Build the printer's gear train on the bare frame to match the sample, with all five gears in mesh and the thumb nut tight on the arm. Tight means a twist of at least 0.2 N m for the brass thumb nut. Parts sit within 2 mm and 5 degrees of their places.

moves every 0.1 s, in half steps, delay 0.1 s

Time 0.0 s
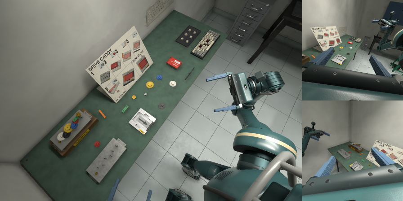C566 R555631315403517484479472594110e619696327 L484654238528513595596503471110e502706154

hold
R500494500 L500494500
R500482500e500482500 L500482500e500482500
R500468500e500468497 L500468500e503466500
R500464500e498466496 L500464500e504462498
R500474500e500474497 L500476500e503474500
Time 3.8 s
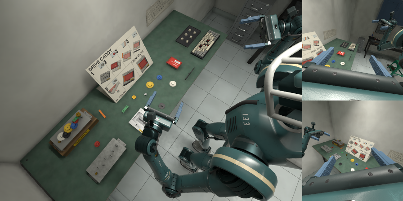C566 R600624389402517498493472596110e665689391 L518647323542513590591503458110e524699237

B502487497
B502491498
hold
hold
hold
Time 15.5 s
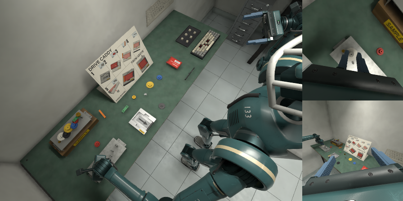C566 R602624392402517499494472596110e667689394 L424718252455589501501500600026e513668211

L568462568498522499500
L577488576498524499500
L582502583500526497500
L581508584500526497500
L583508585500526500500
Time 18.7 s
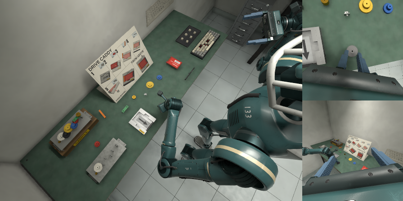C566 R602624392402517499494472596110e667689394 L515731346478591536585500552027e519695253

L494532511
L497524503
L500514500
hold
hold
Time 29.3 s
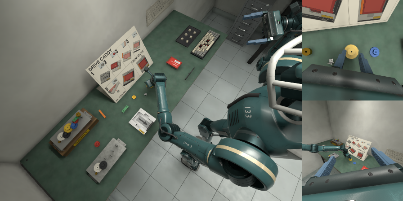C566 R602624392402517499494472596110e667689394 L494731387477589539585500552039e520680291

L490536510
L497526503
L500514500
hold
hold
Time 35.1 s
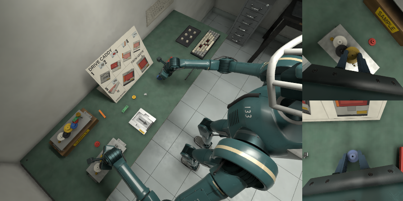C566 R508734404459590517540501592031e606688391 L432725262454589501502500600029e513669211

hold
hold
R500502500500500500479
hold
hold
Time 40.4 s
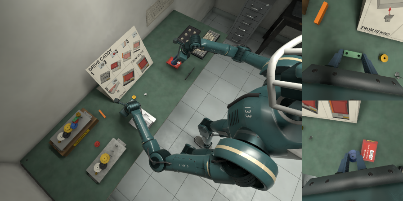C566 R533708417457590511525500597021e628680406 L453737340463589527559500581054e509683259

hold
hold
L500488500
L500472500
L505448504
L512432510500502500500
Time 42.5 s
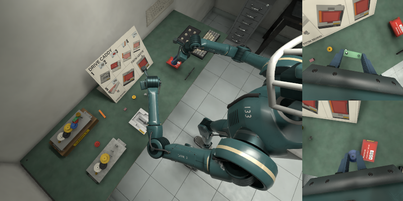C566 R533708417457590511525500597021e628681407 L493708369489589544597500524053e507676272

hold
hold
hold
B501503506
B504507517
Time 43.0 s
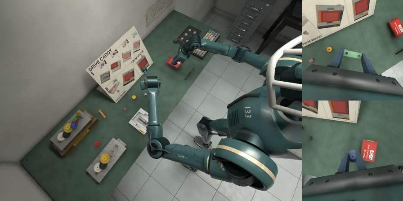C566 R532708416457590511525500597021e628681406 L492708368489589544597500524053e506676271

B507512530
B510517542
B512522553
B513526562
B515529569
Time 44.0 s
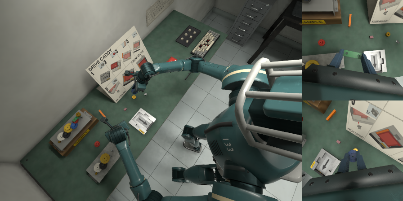C566 R458708346457590491478500597021e552681383 L444708285470589535575499566053e501676209

B515530571
B514527565
B512523558
R502498501 B511519548
B508515536
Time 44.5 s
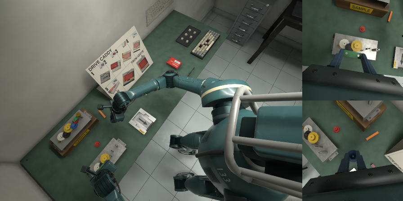C566 R438708307460590482459500591021e519681359 L437708245464589528561499579053e508676178

B506510524
B502504511
hold
hold
hold
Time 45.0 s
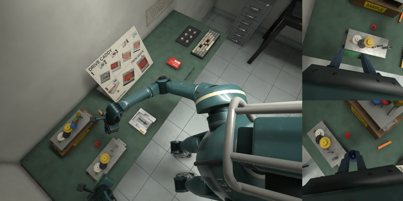C566 R435707299460590480455500589021e514681354 L437707237463589526557500582053e511676173

hold
hold
hold
R502502488
R504504473500498500500
R507506447500496500500
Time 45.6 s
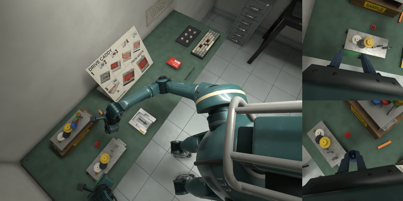C566 R436708296461590480455500589021e513681353 L436708237463589526557500582053e511676173

R509510425500494500500
R512516406500494500500
R514518400500494500500
R514520403499494502500
R511524416499494502500
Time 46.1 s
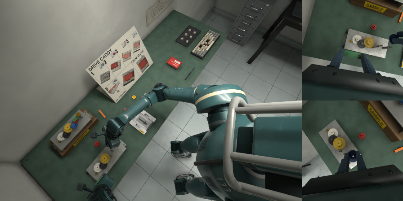C566 R439712273462590478450500587021e508684340 L436708237463589526557500582053e511676173

R508522442
R505514465500498500500
R501508486
R501504493
hold
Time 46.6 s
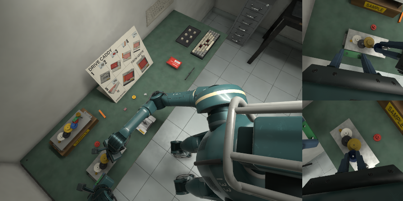C566 R440715265462590477449500586021e507686334 L436708237463589526557500582053e511676173

hold
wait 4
R495498503500506500500
R491496508500512500500
R492502506
R496512502
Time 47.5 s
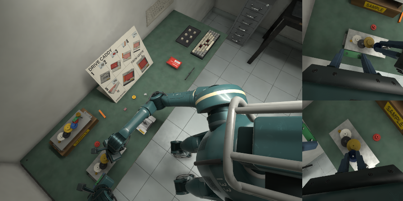C566 R439715265461590479453500588021e507686333 L436708237463589526557500582053e511676173

R500518500
R500516500
R500516500
R500518500
R500520500
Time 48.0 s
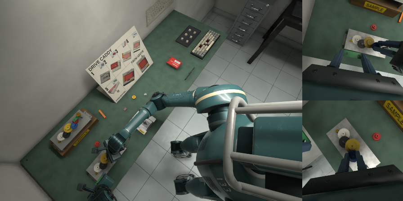C566 R439719265461590479453500588021e508687333 L437708237463589526557500582053e511676173

R500516500
R502510501
hold
hold
R500502500500500500515
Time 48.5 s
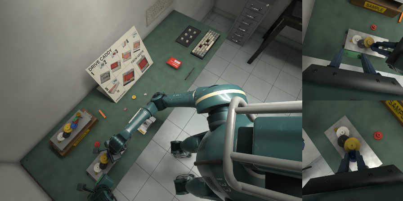C566 R439722265461589479453500588021e508688333 L436708237463589526557500582053e511676173

R500502500500500500506
hold
hold
R500492500
R500480500
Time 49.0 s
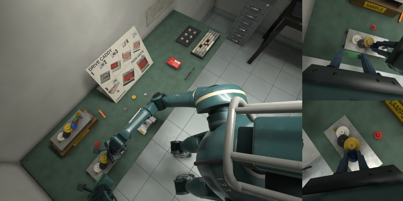C566 R439722266461590479453500588027e508688333 L437708237463589526557500582053e511676173

R496460502
R493436505
R480444515500508500503e483482496
R461478532500518500500e489490494
R448526545500524500500
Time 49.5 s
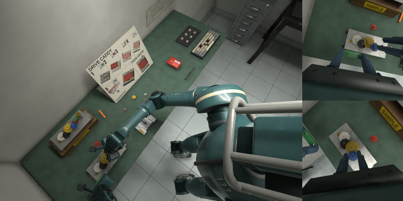C566 R436711268460589480456500590030e505684333 L437708237463589526557500582053e511676173

R440556552500528500500
R441570553500526500500
R444566550502522501500
R453550542500518503500
R465532531500512503500
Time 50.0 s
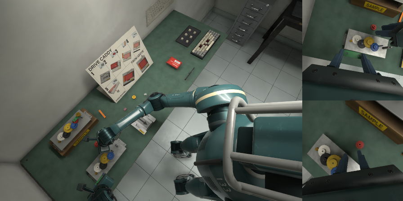C566 R421725280457590490477500597030e505684331 L436708237463589526557500582053e511676173

R480516518
R492506506500502500500
hold
hold
hold
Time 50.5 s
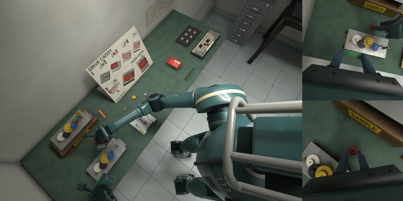C566 R417728283456589491481500598030e504684330 L436708237463589526557500582053e511676173

hold
R493506499502500501497
R484512500
R478520498
R477524499
R486524499e492490491
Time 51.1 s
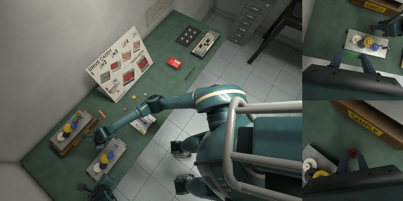C566 R413732283456589492481500598027e503683326 L436708237463589526557500582053e511676173

R494520501e494492501
R499510502e499496504
hold
hold
R500500500500500500481
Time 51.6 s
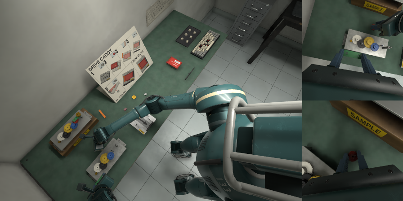C566 R413734283456589492481500598027e502682326 L437708237463589526557500582053e511676173

hold
hold
hold
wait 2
R500490500
R501476498
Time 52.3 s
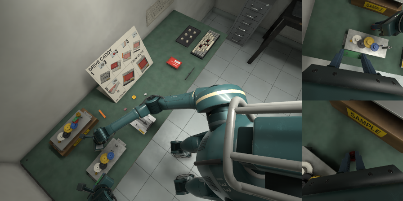C566 R413734283456589492481500598017e502682326 L436708237463589526557500582053e511676173

R504450498
R512432494
R534426487500494500500
R557432477500488500500
R576442467498484499500
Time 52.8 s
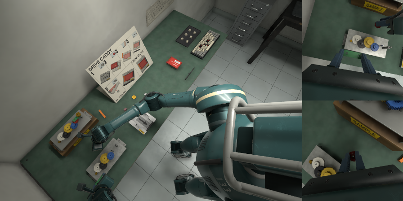C566 R419718281455589490477499597017e502680333 L436708237463589526557500582053e511676173

R583454465498484499500
R583474465498484499500
R575494468500488497500
R555508477500492497500
R530510488500494500500
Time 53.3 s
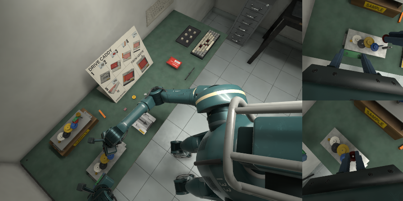C566 R437711273457589485466500594017e506683339 L437708237463589526557500582053e511676173

R515510494
R507506495
hold
hold
hold
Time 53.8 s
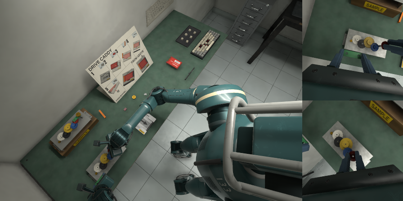C566 R440713272457589484464500593017e507684340 L436708237463589526557500582053e511676173

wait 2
R499504502
R497508503
R497512503
R500514500
R501516498
R500516500
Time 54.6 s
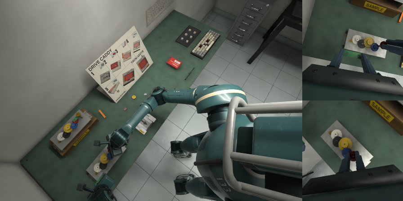C566 R440717272457589484465500593017e508685340 L436708237463589526557500582053e511676173

R500516500
R500514500
R500516500
R500514500
R500510500
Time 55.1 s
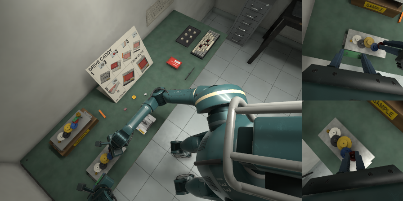C566 R440720272457589484465500594017e509686339 L436708237463589526557500582053e511676173

hold
hold
R502502501500500500515
R502502501500500500506
R500500500
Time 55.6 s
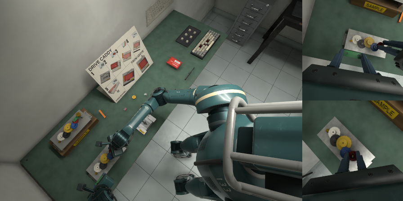C566 R440721272457589484465500594023e509686340 L436708237463589526557500582053e511676173

hold
R498492499
R500480500
R500458503 L501500506
R501432508 L505500517
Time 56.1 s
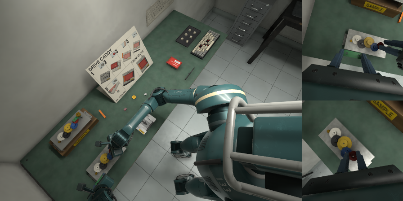C566 R440715273457589484464500593023e508685340 L437708237463589526557500582053e511676173

R508428532501502496514 L509498536
R518450566502506488500e505480538 L514498558
R527484594504508483500e523490555 L516498578500502500500
R533510605504510483500 L521500595
R533526605504508483500 L521506597
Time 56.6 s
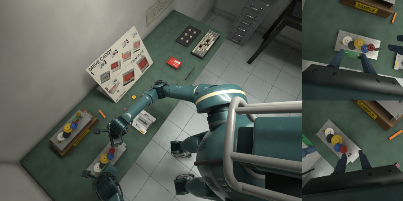C566 R445707290465593487469501595037e511681351 L440707253463589527558499581053e507677183

R533530605504508483500 L524516597499502502500
R532530606505508484500 L520530589
R532530606504510485500 L517544574500502500500
R533532605503510484500 L511544550
R533530605504508483500 L507532529
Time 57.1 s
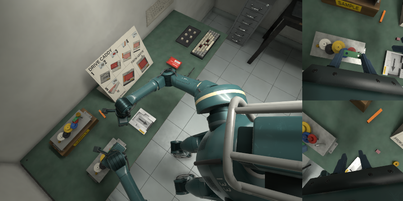C566 R453715317477597493477502597037e524677367 L445716274464589527559500581053e506679198

R532530606505508484500 L504518514
R532530606505508484500 L502510504
R535530606504510483500 L502504501
R535530606504510483500
R533532602505508484500
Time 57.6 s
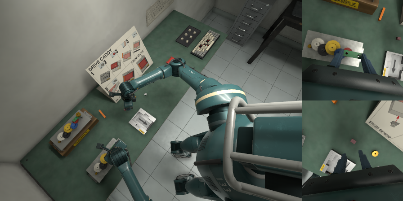C566 R462723345492600497485501599037e534670378 L445718276463589527559500581053e507679199

R529534594504508485500 L500500500
R522530572503506490500
R515524548502504494500
R510512526
R505506509501500498500
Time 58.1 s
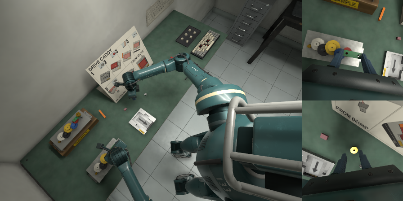C566 R467730361500600500489500599037e539667382 L445718276463589527559500581053e507679199

hold
R498500499
hold
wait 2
R497506500500506500503 L497500503
R494514501500512500500 L496502505
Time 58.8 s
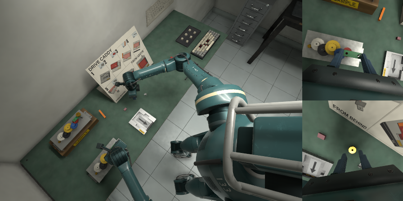C566 R466730362500600500492500600040e539667381 L445718276463589527559500581053e507679200

R492520501500518500500 L496506505
R492524501499518502495e497522487 L499510502
R496526499499512502500e499520489 L500512500
R500524500 L500512500
R500514500 L500512500
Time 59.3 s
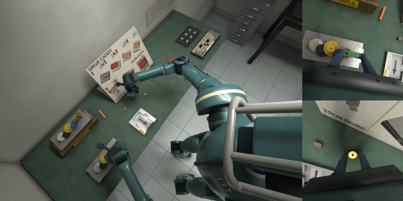C566 R465736362500600499502501600035e538671379 L445721277464589527559500581053e507680201

L500512500
hold
hold
R500500500500500500479
hold
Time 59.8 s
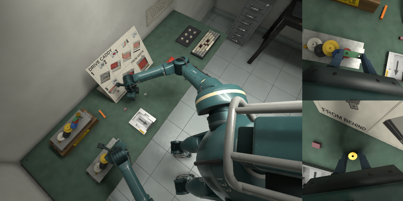C566 R465737362500600499502501600029e538672379 L445722277463589527559500581053e508680201

hold
hold
hold
hold
L500502500500500500515
L500502500500500500506
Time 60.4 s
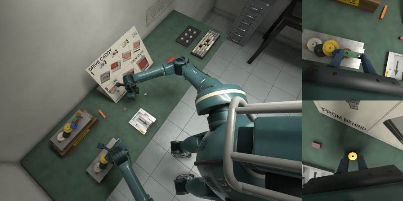C566 R465737362500600499502501600025e538672379 L445722277463589527559500581058e508680201

hold
hold
R500492500 L500492500
R500480500 L500480500
R498460496 L505460497
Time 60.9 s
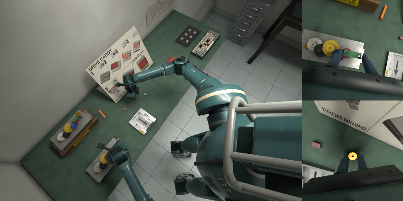C566 R465734362500600500502500600025e538671379 L445720276463589527559500581059e507680201

R496440486500498500500 L515436491
R493436477500490500500 L536436478498498499500e499498473
R491452467501476498500 L565458458498496496500
R490474456501466498500 L585482446497492495500
R487484446500462500500 L595494441497492495500
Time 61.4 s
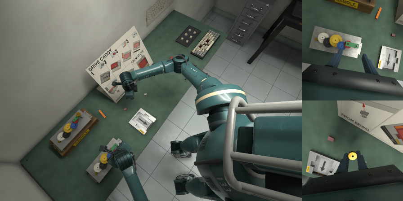C566 R464722355500600500487500599025e535669379 L457708269464590525557500582059e509681191

R486488442498460499500 L595498443497492495500
R486490442498462499500 L587500447497492495500
R485490439500462500500 L571500457497494495500
R487490440500462500500 L548502470
R487488440500460500500 L527502483498498496500e504496483
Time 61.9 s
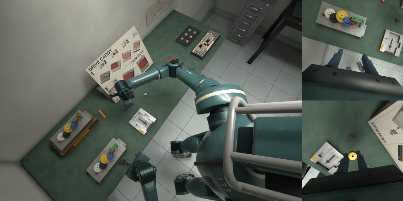C566 R460720339500600500454500589025e527672373 L477707257465591521552500585059e515686179

R486488442498462499500 Le498492490
R485490439498462499500 L503500500
R486490442500462500500
R486490442499462502500
R486488442499462502500
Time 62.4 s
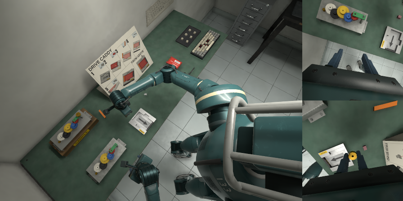C566 R457717324500600500426500567025e518673366 L478708256466592520552500586059e515685178

R487490440500462500500
R487490440500462500500
R485488439498462499500
R486488442498462499500
R486490442500460500500
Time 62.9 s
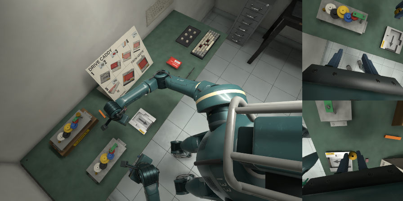C566 R453714308501600500407501538025e510673356 L478708256467592520552500586059e515685178

R486490442500460500500
R487490443500462500500
R489492447500462500500
R488494451500462500500
R488496454500462500500
